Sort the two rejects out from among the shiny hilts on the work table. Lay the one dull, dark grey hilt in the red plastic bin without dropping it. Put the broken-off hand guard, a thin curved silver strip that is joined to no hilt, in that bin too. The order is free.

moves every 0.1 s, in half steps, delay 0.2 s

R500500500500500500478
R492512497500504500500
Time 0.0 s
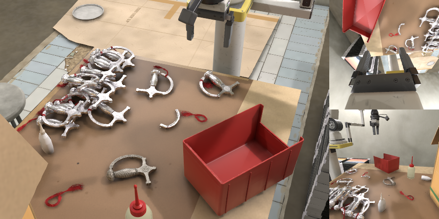C542 R517619435500600500407500537068

R479532491500512500500
R464554483500520500500
R450574477500528500500
R443584476500536500500
R443584476500538500500
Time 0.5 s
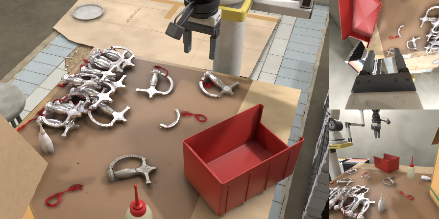C542 R512627433500600500412500547046

R445582477500538500500
R447580475500538500500
R447580477500538502500
R447580477500538502500
R445580477498538500500
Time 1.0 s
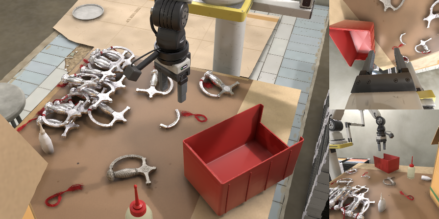C542 R497650426500600500433500574046

R445580475498538500500
R445582475500538500500
R443586474500538500500
R448576479500532502500
R460560483500522502500
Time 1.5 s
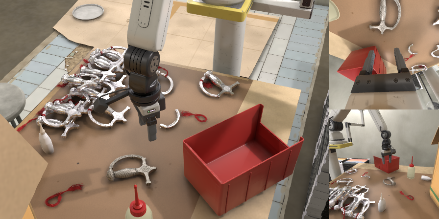C542 R482672419501600500463500593046

R475536489500512500500
R488516496
hold
hold
R500502498
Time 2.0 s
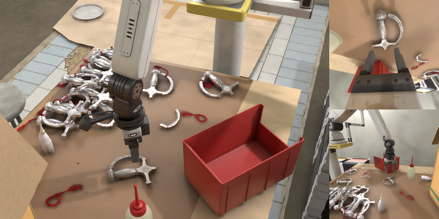C542 R474683416500600500477500597046

R490518497
R479540493
R478564495
R486578496
R492566499
R496542499
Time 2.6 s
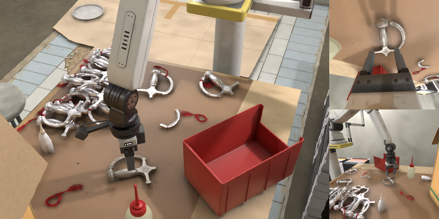C542 R471691415500600500477500597046

R500522500
R502512500
hold
hold
R500500500500500500460
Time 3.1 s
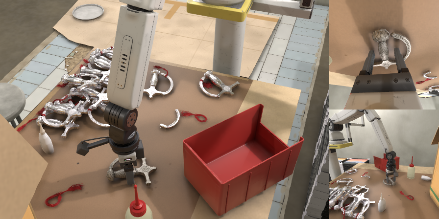C542 R470702415500600500477500597046

R500500500500500500460
R500500500500500500460
R500500500500500500478
R500498500
R500488500
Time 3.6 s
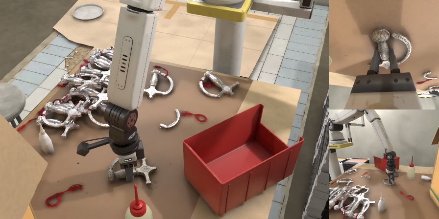C542 R470702415500600500477500597021

R500474500
R500456500
R500444500
R500448500
R500460500
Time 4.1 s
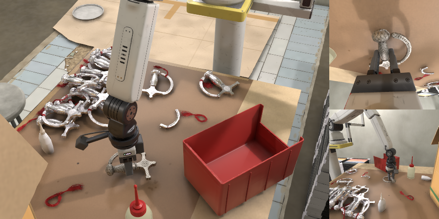C542 R470695415500600500477500597021

R500478500
hold
R500498500
hold
R500496500
R508478499500498500500
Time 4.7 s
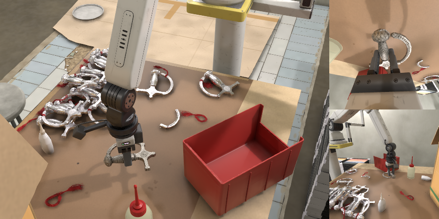C542 R470688415500600500477500597021

R518454498500496500500
R531430496500492500500
R545416494500490500500
R560414492500488500500
R570422491500488500500
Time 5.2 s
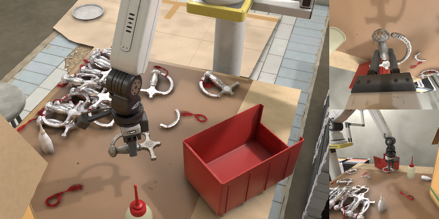C542 R475677415500600500473500596021

R582434490500488500500
R592448490500486500500
R599466487500486500500
R603480487500486498500
R604488487500486498500
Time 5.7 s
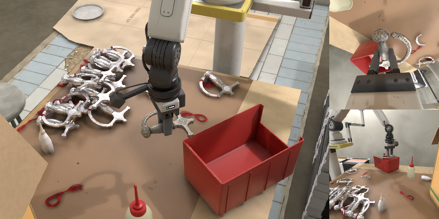C542 R496659412499600500462500592021

R604498487500488500500
R601516487500488500500
R590540488500488500500
R564568490500492498500
R535592496500494498500
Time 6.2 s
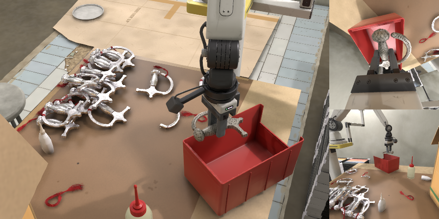C542 R524660409500600500451500587021

R512604500
R502606498
R500600500
R500590502
R500568500
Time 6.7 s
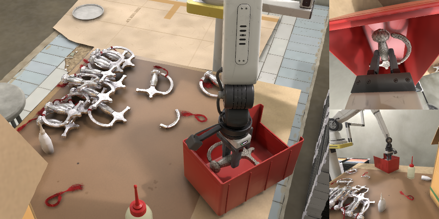C542 R530685408500600500448500585021

R498546500
R498528500
R500518500
R500510500
R500508500500500500515
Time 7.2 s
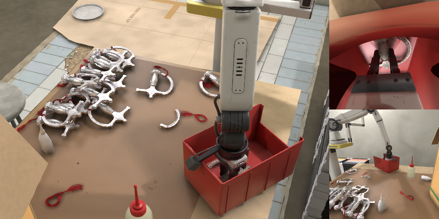C542 R530700408500600500448500585021

hold
hold
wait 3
R500484500500500500494
R500466500
R500440500
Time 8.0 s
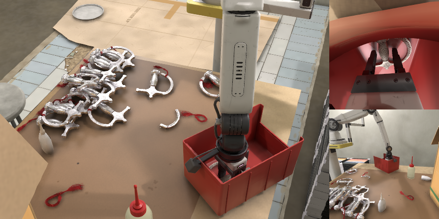C542 R530701408500600500448500585036

R500418500
R500402500500498500500
R497398506500496500500
R489402525500490500500
R480414546500484500500
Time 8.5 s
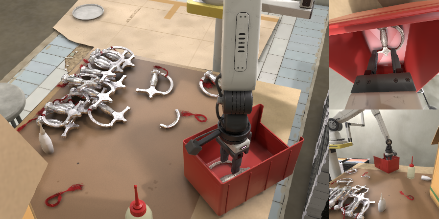C542 R530684408500600500447500585030

R469440569502478500500
R461466584502478500500
R456492593500478500500
R455510595500476500500
R455524595500476502500
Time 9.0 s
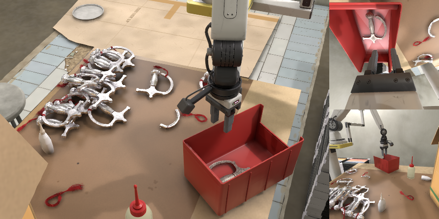C542 R524664422500600500435500576030

R456534591500476502500
R458542589500476500500
R460548588502476500500
R461552584502478500500
R462552578500480500500
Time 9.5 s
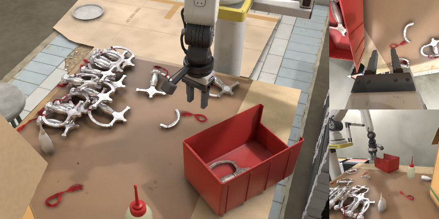C542 R512671446500600499420500560030

R469544565500484500500
R478532548500490500500
R488516527500494500500
hold
R500500500
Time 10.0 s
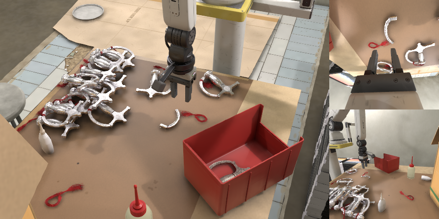C542 R503683465500600500412500547030

hold
R498504498
R493520489
R488540480
R488564480
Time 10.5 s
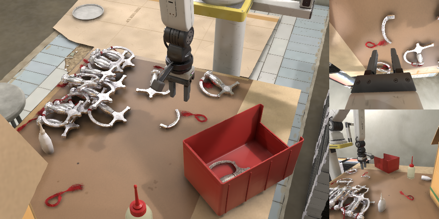C542 R503684466500600500411500545030

R492576485
R497564494500500502500
R498542498
R500522500
R500512500
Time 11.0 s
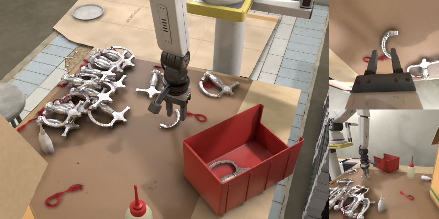C542 R500699462500600500411500546030

hold
hold
R500500500500500500470
hold
hold
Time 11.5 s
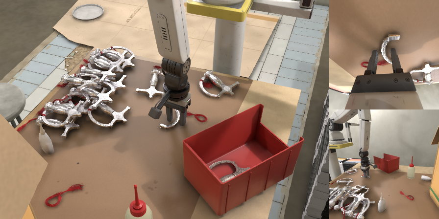C542 R500703462500600500411500546030

hold
R500498500
R500488500
R500474500
R500456500
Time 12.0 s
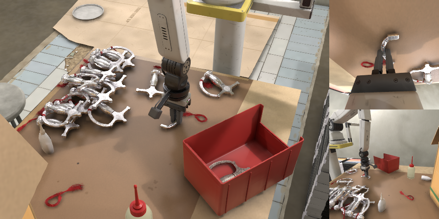C542 R500702462500600500411500546007

R500446500
R500450500
R500460500
R502478500
hold
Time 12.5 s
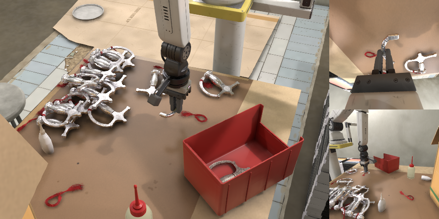C542 R500691462499600500411500546007

R500500500
hold
R500498498
R510484483500506500500
R523468465500512500500
R533456450500518498500
R536450442500522498500
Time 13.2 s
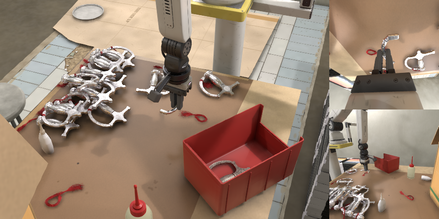C542 R501688461500600500412500547007

R541444435500526500500
R548438428500530500500
R556436427500534500500
R562436427500536500500
R568440430500536500500
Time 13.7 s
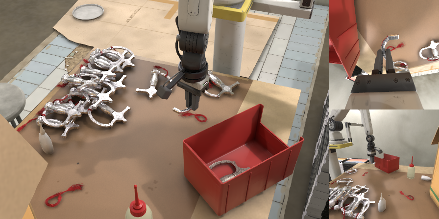C542 R512674445500600500424500564007

R575446435500536500500
R585462449500536500500
R595486464500534498500
R589524479498530498500
R566568490500526500500
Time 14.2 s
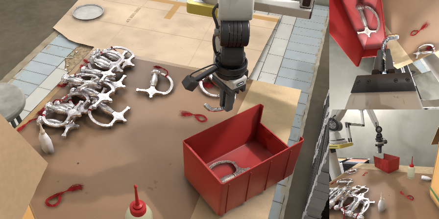C542 R531659428499600500448499586007

R537598495500520500500
R514610498
R502610500
R498608500
R498592500
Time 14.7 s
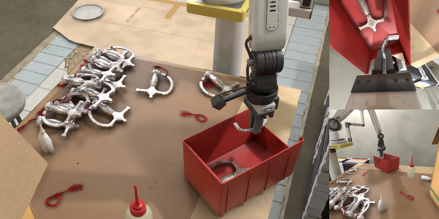C542 R546677425500600501466499594007

R500568500
R500544500
R500528500
R500518500
R500510500
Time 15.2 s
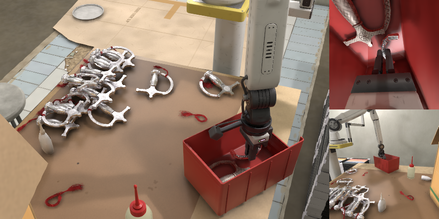C542 R546699425500600500466500594007

R500504500500500500513
hold
hold
hold
hold
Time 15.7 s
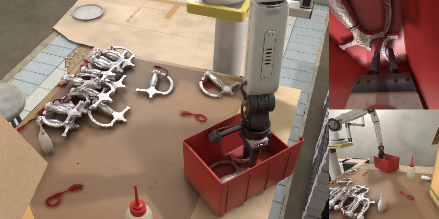C542 R546701425500600500466500594020

hold
R500488500
R500470500
R500446500
R500426500
R500410500
R500402500500500500540
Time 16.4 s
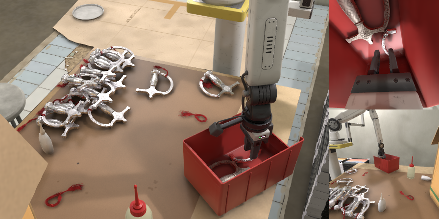C542 R546693425500600500466500594020

R500400500500500500540
R500400502500500500536
R498402512
R496408528
R493428552
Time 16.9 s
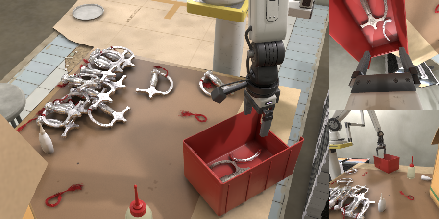C542 R546667425500600500466500594068

R491450571
R491470567
R493484552
R496494530
hold
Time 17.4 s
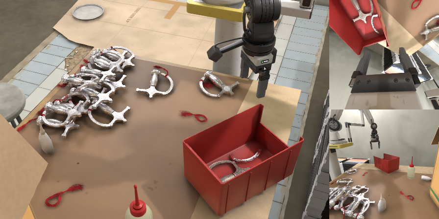C542 R544652440500600500466500594068

hold
hold
hold
hold
hold
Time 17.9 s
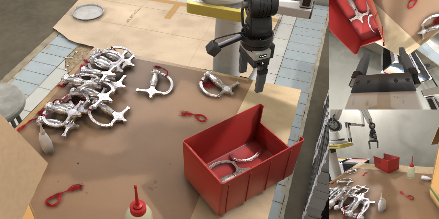C542 R543651442500600500466500594068

hold
hold
hold
hold
hold
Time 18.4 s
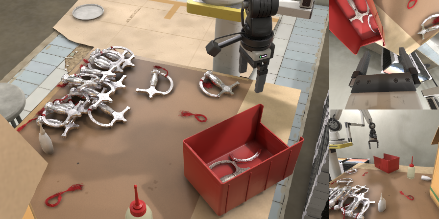C542 R543651442500600500466500594068

done
